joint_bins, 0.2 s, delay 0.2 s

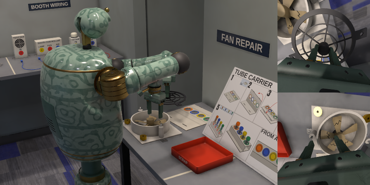R joints 101 2 -117 95 -104 74 -125, 380 29 123, -1 0 -100, -23 97 0, 68. L joints 66 20 -54 64 100 -126 38, 568 193 137, -1 0 -100, 63 78 -1, 34. Torso joints 455. Base. Camera -536 -1469 911, 45 82 -36, 87 -50 -4

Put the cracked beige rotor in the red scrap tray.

124 114 129 106 132 132 119 157 131 124 129 118 124 132 120 56 128 128 128 128
